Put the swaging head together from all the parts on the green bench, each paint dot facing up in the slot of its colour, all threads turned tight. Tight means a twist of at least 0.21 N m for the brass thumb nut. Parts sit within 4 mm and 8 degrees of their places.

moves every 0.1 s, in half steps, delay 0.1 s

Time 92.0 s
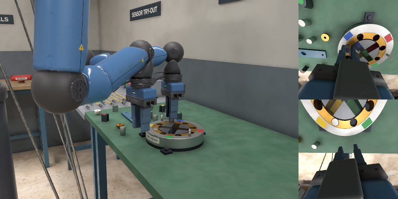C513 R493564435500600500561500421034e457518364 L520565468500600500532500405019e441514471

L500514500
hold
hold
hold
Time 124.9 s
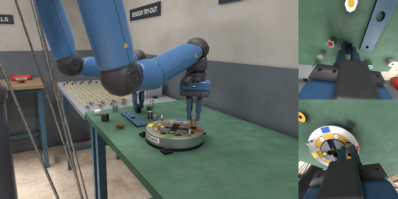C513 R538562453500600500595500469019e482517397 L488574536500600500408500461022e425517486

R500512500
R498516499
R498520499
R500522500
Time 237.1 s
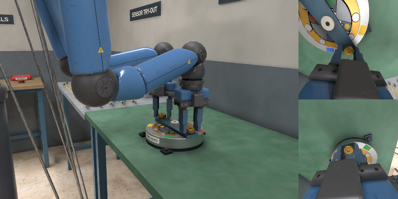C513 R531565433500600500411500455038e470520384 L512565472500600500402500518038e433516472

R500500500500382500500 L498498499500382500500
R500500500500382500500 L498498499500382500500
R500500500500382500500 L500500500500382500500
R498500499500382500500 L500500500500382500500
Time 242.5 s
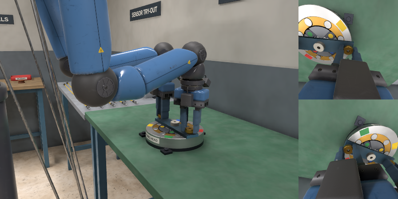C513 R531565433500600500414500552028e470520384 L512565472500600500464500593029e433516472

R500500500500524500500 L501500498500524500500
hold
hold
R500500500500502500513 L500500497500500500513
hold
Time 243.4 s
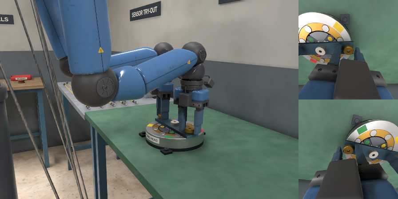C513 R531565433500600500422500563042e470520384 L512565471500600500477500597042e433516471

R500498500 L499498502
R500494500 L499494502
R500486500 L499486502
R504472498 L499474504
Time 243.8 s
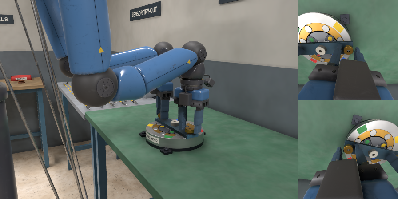C513 R531564433500600500423500563042e470520384 L512564471500600500477500597042e433516471

R512460495 L496462510
R537456485 L486456528
R562460474 L475458550
R579470468 L474472554
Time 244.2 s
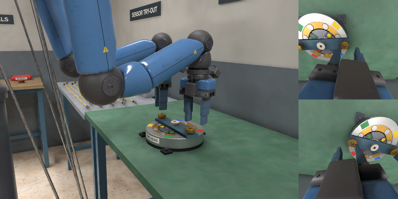C513 R537556430500600500422500563042e473519386 L510556476500600500477500597042e433516472

R579482468 L484488534
R550492480 L495498512
hold
hold
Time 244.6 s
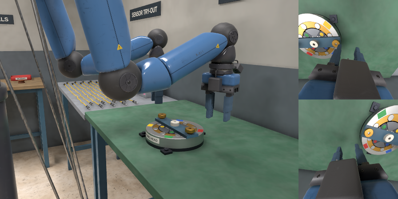C513 R550552425500600500423500563042e483518389 L507553482500600500477500597042e431517474

hold
hold
R500500500
L500500500
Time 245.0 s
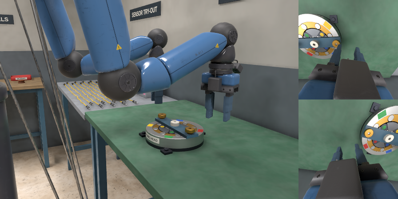C513 R550552425500600500422500563042e483518389 L507553482500600500477500597042e431517474

hold
hold
hold
hold
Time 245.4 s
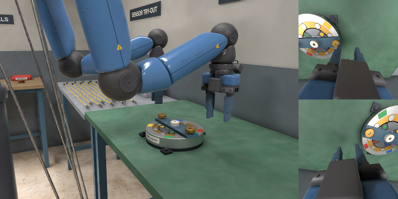C513 R550552425500600500422500563042e483518389 L507553482500600500477500597042e431517474

hold
hold
hold
hold
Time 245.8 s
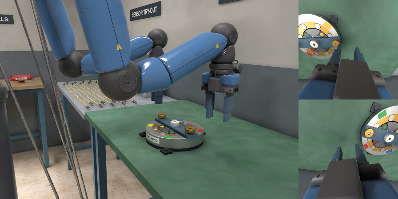C513 R550552425500600500422500563042e482518389 L507553482500600500477500597042e431517474

hold
hold
hold
hold
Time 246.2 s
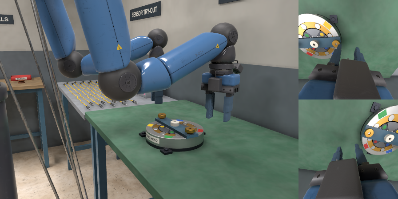C513 R550552425500600500422500563042e482518389 L507553482500600500477500597042e431517474

done
